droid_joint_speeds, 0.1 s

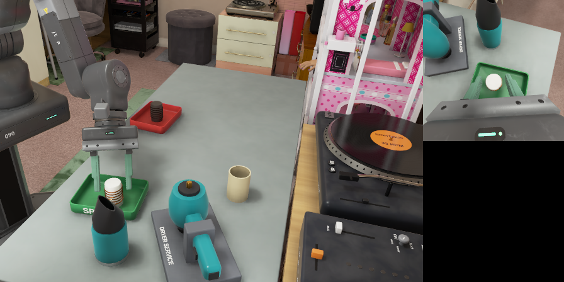R joints 0 47 110 -101 25 -40, 599 -95 854, 41 -41 -81, -71 -71 0, 52. Torso joints 456. Camera 1101 -506 1356, -46 72 -52, 82 57 5

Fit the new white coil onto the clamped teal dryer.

[0.00, 0.00, 0.00, 0.00, 0.00, 0.00, 0.75, 0.000]
